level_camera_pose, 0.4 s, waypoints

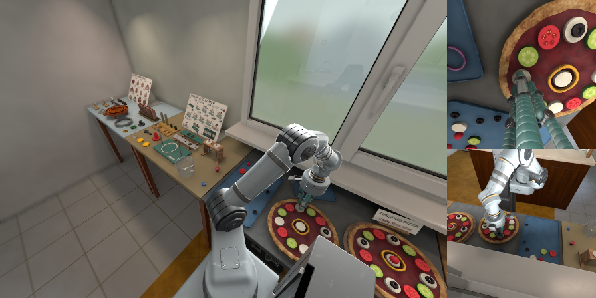R 379 702 442, -1 100 -1, 47 0 -88, 22. Base. Camera 760, 0 63 78, 100 0 0
R595676361499600499547500412022 B500500500

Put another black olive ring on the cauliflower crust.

R595678361500600499547500412028
